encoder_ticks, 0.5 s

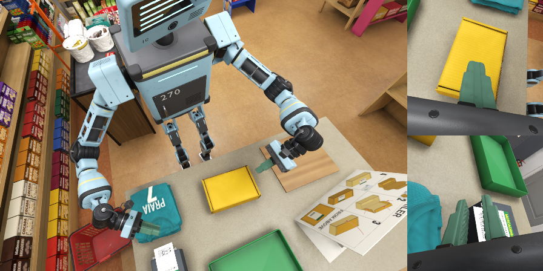R joints 34 51 -19 85 -71 49 -121, 557 -338 136, 59 71 -40, 62 -8 78, 19. L joints 74 29 -44 72 -80 85 -62, 561 121 232, -6 -77 -64, -100 8 1, 0. Torso joints 494. Base. Camera 719 -142 951, -48 17 -86, 45 89 -8
2433,2627,1831,3017,1238,2600,666,19,2890,2374,1547,2866,1139,3020,1348,0,494,0,0,2048

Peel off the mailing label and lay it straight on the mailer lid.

2510,2543,1815,2823,1250,2663,536,19,2890,2375,1547,2869,1139,3020,1350,0,494,0,0,2048
